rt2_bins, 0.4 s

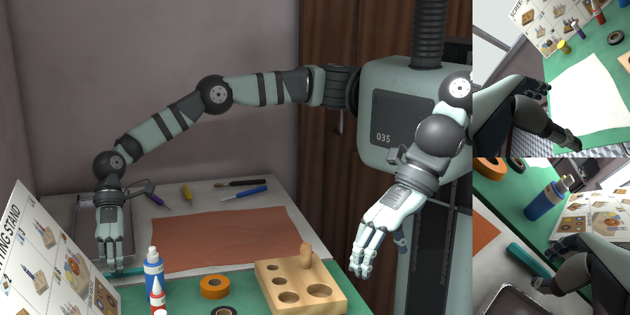R 644 -307 32, 5 4 -100, 57 82 6, 37, tips 13 14 104, 20 65 105, 5 64 105, -9 33 55. L 468 193 186, 0 1 -100, -99 17 0, 81, tips 13 10 103, 18 -89 104, 3 -89 105, -11 -90 102. Base. Camera 1134 625 639, -62 -70 -35, -75 67 -2

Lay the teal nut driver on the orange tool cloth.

0 125 136 110 128 128 128 159 128 133 128 128 125 128 128 125 128 128 128 128 128 128 128 128 128 128 0 128 128 128 128 128 128 128 128 128 128 128 128 128 128 128
